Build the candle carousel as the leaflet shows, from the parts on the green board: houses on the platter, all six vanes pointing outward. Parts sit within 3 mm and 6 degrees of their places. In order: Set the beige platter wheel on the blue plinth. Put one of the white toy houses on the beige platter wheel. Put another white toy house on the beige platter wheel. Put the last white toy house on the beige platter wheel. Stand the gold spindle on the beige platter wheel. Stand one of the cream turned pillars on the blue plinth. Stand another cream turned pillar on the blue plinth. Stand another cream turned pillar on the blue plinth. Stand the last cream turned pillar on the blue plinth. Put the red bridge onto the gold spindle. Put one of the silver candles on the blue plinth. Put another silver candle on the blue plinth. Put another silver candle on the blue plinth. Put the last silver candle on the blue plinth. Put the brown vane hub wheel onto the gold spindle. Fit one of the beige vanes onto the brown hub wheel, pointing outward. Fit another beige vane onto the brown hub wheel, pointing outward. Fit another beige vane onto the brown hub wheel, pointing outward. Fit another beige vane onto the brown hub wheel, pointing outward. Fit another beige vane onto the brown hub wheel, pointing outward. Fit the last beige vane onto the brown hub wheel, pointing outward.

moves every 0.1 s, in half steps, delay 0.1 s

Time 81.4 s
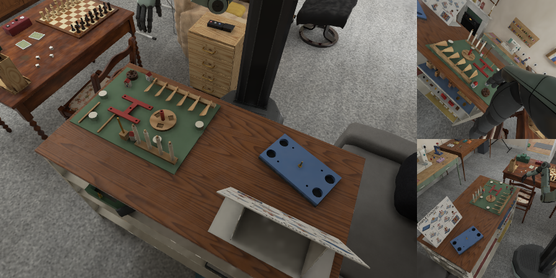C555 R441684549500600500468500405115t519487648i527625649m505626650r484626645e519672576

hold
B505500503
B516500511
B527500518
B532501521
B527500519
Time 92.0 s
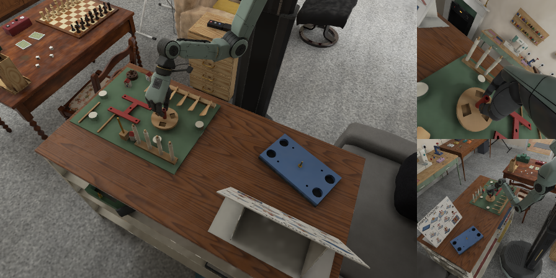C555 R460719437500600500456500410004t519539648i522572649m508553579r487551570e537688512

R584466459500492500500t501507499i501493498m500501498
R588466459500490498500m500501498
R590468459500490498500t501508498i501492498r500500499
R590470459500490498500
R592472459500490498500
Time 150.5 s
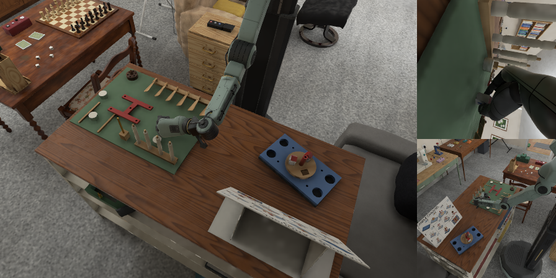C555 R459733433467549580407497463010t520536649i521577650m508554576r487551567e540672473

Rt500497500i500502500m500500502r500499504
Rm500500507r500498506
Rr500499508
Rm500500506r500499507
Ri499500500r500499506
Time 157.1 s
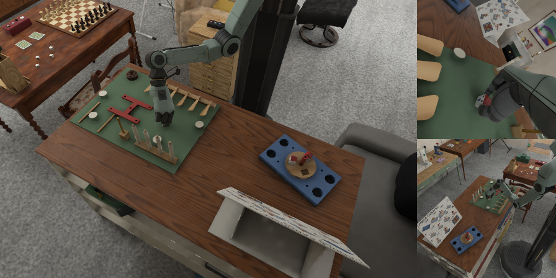C555 R458731434480598492537500407011t519534648i521576650m508552581r487549572e527684508

R538470484500496500500
R564470475500490500500m500501497r500501497
R582472467502482500500
R590472459500474498500
R594474457500472498500m500501498r500501499
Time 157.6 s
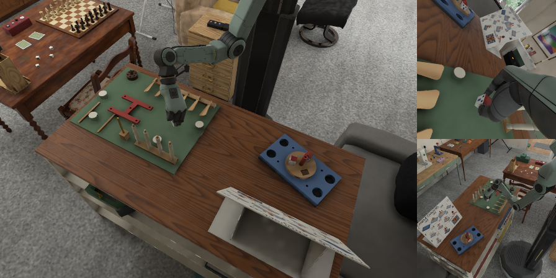C555 R474723428481598491546501411012t519534648i521576650m508553577r487551568e533686507

R594474455500472498500
R594476453500472498500
R594478453500472498500
R594478453500470498500
R594478451500472498500
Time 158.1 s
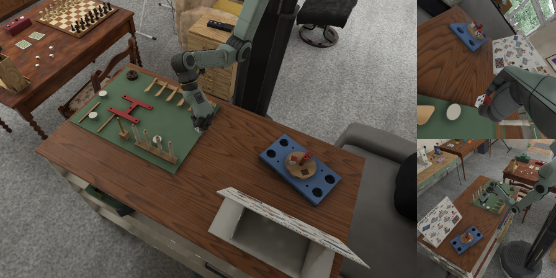C555 R500716415484598486568501426012t519534648i521576650m508554575r487551567e540687502

R593478449498472498500
R593478449498472500500
R593480449500472500500
R593482447500474498500
R593484447500474498500
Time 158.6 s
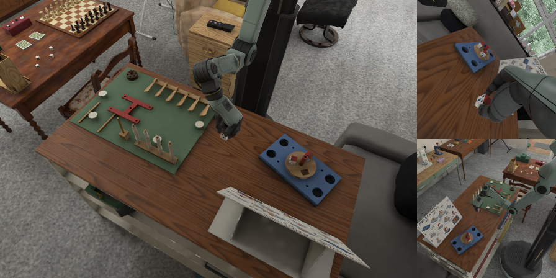C555 R526710402488598483585501447012t519534648i521576650m508554575r487551567e545685494

R593486447500472498500
R591484445498472498500
R591486445498472498500
R591490445498472498500
R591492445500470498500
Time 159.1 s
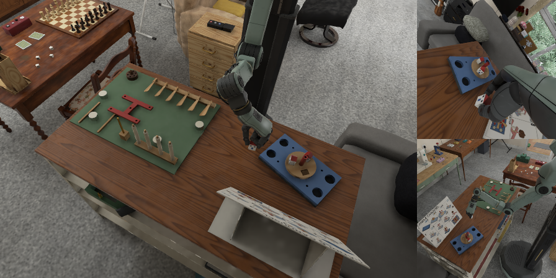C555 R552707387493598480596501471012t519534648i521576650m508554575r487551567e550679480

R593494445500470498500
R593496445498470498500
R593504449498470500500
R594510453498468500500
R594520465498468498500
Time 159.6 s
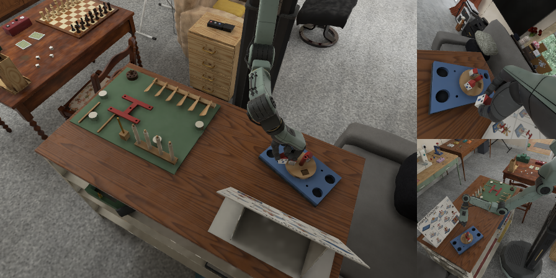C555 R578707372499598480600501499012t519534648i521576650m508554575r487551567e558669464

R590528477498470498500
R578536495498476500500
R562540507498484500500
R542540512
R524536510500496498500
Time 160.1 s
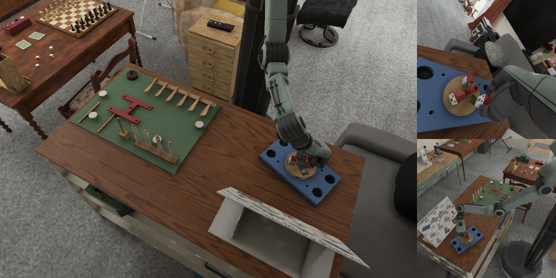C555 R600716369504598480598500522012t519534648i521576650m508554575r487551567e568660455

R510530506
R502520502
R498510502
hold
hold
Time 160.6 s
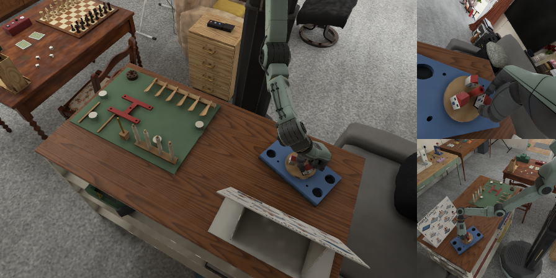C555 R602722370505598480597500523012t519534648i521576650m508554575r487551567e569661456

Rt502507499
hold
hold
R500504500498504498500
R500506500498506496500
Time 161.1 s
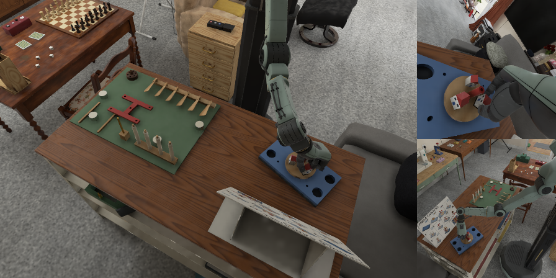C555 R602722370505598479597499523012t520534649i521576650m508554575r487551567e569662456

hold
hold
hold
hold
R502500500500500502500
R502502500500498502500
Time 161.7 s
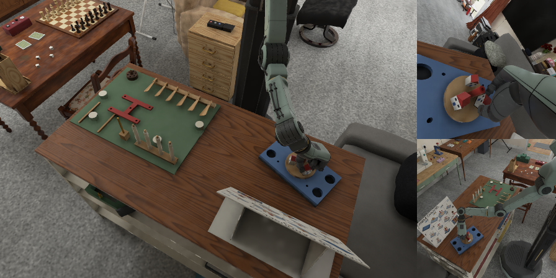C555 R602722370506598479598498520012t520534649i521576650m508554575r487551567e569663457

R502506500
R500508500
R500510500
R500510500
hold
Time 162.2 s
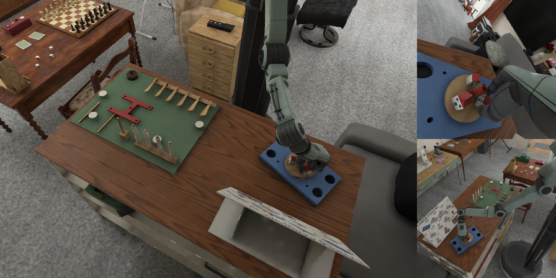C555 R602725370506598479598499521012t520534649i521576650m508554575r487551567e569662457

hold
R498500500498508500500
R496500500498514500500
R496502500500510500500
Rt500508498
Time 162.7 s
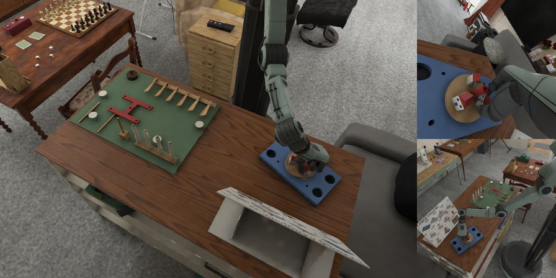C555 R601725370504597478599499515012t520534649i521576650m508554575r487551567e569665459

hold
R500500500
Rt500506499i501494499
Rt500502500i500498500
Rt500499500i500501500
hold
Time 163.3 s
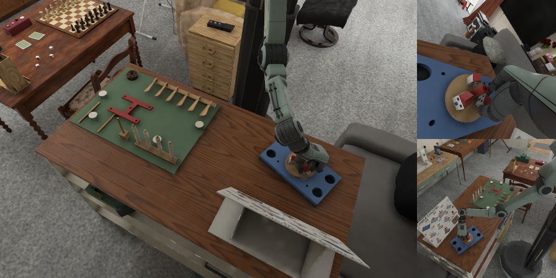C555 R601725370504597478599499514013t520533649i521577651m508554575r487551567e569665459

Rt500499500
Ri500501500
Rt500497500i499503500
Rt500495500i499506500m500499503r500499504
Rm500499507r500499506
Rt500498500m500501509r500499506
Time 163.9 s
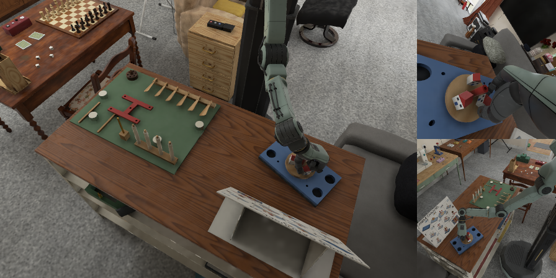C555 R601725370504597478599499514018t520530649i520581650m508553576r487551568e569665459

Rm500500507r500499507
Rm500501505r500499506
Rr500499505
Rm500500503
Rr500499501
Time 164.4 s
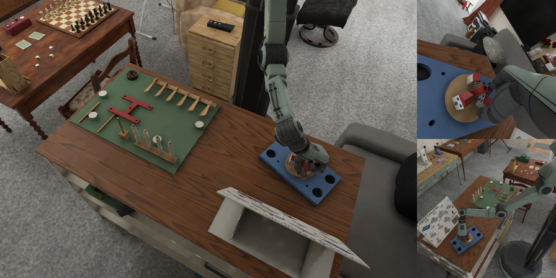C555 R601725370504597478599499514022t519528649i520585650m508553586r487549578e569665459

hold
Rm500500502
R500498500
R500484500
R500468500
R500454500
R496446500t500502500i500497500
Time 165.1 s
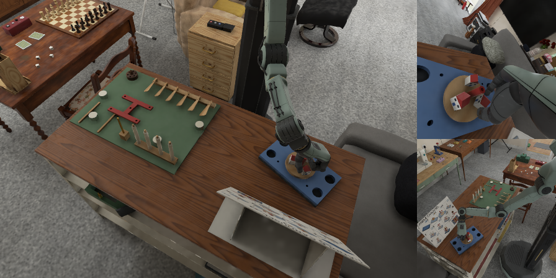C555 R601721370504597478599499514022t519528649i520585650m508553590r487548579e569665459

R482440500500504500500t500505500i501493500
R464436502502510500500t500505500
R440440505502520500500t500505500i501495500
R418446509502530500500t500501499i500497499
R406456515502534500500t500505499i500493499m500500498r500500499
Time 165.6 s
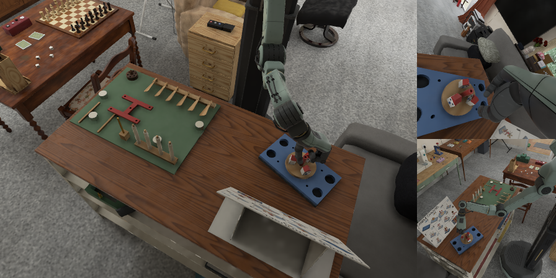C555 R594705370502597478600499506013t520533649i521578650m508553590r487548579e565666460

R402464517500536500500t500502500i499500500m499500500r500500501
R402472521500534502500t500502500i500498500r500501500
R400476525502532502500i500503500m500500501r500500501
R398478525502532500500i500502500
R398482527502530500500t500499500
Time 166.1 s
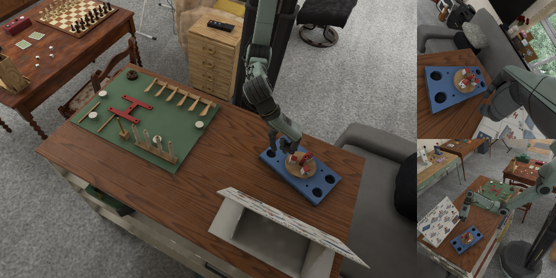C555 R567695376495597478597499474008t520536648i521575650m508553589r487549580e555672468

R398486527502528502500
R398488527500528502500
R398490529500526500500
R398492529502524500500
R398492529502524502500
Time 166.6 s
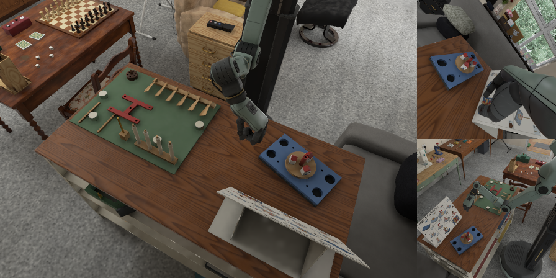C555 R538691383490598481586499449010t520535648i521576650m508553590r487548580e544675475

R398494529502524502500
R400496529500522502500
R398496529500522502500
R398498529500522500500
R398500529502522500500
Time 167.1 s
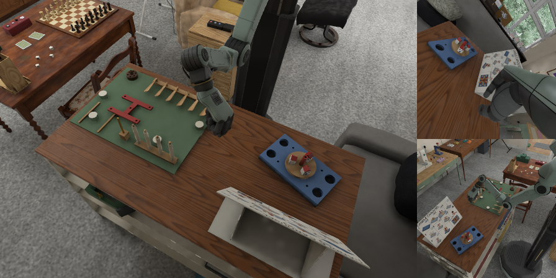C555 R510689391486598484573499432010t520535648i521576650m508553590r487548580e534674480

R398502529502522502500
R398500529500522502500
R398502529500522502500
R398504529500522502500
R398506529500520502500
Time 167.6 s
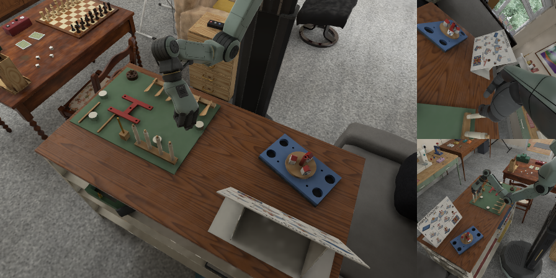C555 R481690399483598488557500418010t520535648i521576650m508553590r487548580e522671484

R398508529500520500500
R398506527500522500500
R398508529500522502500
R398510529500522502500
R400512527500522502500
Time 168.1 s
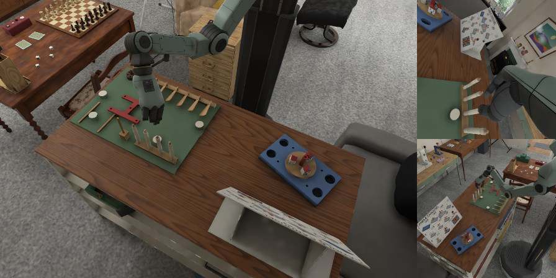C555 R455692406482598491541500409010t520535648i521576650m508553590r487548580e510664487

R400512527500520502500
R402514527500520502500
R412516523500516502500
R426518519500508504500
R448516513500504504500
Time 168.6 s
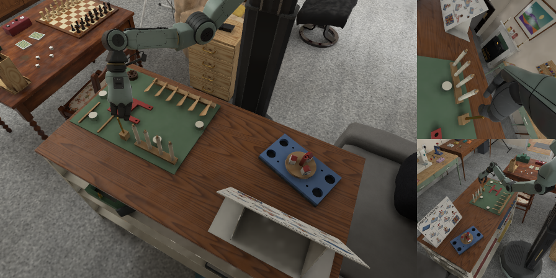C555 R425696415481598496522500402010t520535648i521576650m508553590r487548580e497653489

R472514508
R490510502
hold
hold
hold
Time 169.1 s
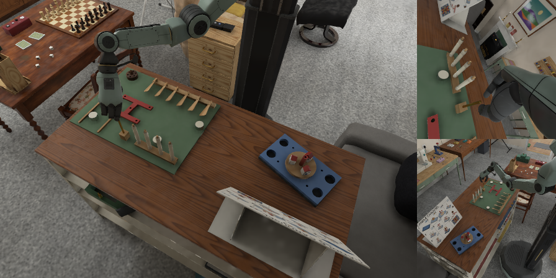C555 R417699417480598496520500402010t520535648i521576650m508553590r487548580e493647490

hold
hold
R500514498
R500530498
R500542500
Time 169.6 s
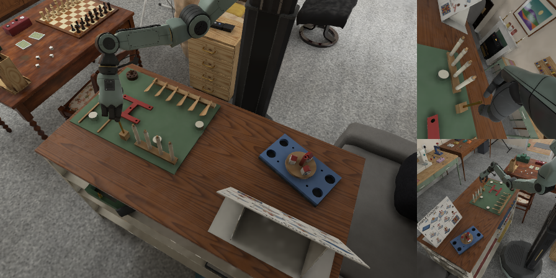C555 R417702417479598496520501402010t520535648i521576650m508553590r487548580e493647490

R500546500
R500536500
R500520500
R500508500
hold
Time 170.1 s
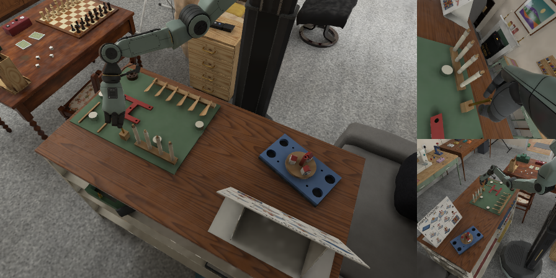C555 R417711416479598496520501402010t520535648i521576650m508553590r487548580e493647489

hold
Ri500499500
Rt500504500i500496500
hold
Ri500496500
Rt500503500i501496500
Ri501496500
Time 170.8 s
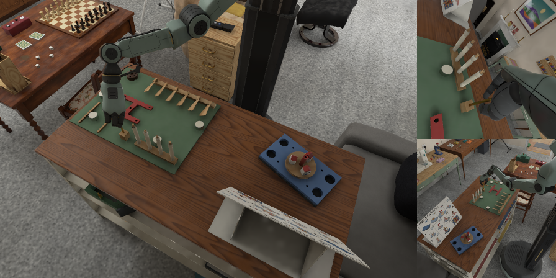C555 R417711416479598496520500402005t520539648i521573650m508553590r487548580e493647489

Rt500503500i501495500
Rt499503500i500496500
Rt499503500i500496500
Rt499503500i500495500
Rt501502500i501497499r500500499
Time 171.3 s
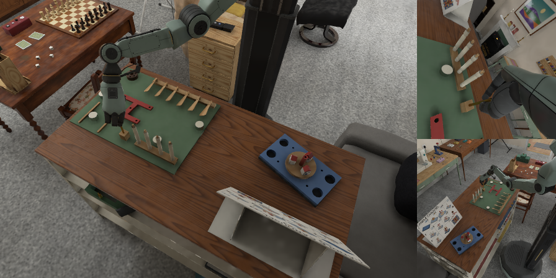C555 R417711416479598496520500402000t519542648i522567650m508553590r487548580e493647489

Rt501505498i501493497m500500496r500500497
Rt501507498r500500496
Rt501509498i501492498m500500496
Rt501508498m500500496r500500496
Rm500500496
